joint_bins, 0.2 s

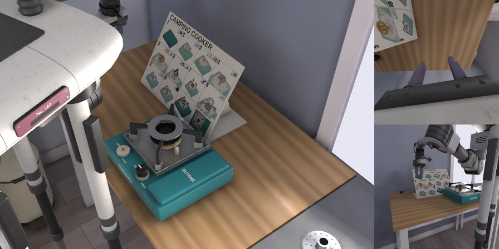R joints -90 108 76 122 72 94 -115, 591 182 224, 1 9 -100, -99 17 1, 56. Torso joints 599. Base. Camera -370 -759 1089, 60 39 -70, 54 -84 -1

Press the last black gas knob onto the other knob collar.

145 127 134 114 137 128 155 129 128 128 128 128
